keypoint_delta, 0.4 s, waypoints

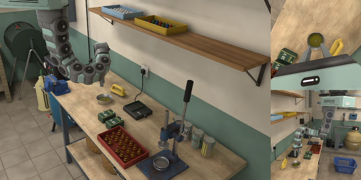R -217 855 1625, 0 100 9, 6 -9 99, 40. Base. Camera 1906, 2 49 87, 100 -3 0

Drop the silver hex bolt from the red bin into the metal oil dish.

done
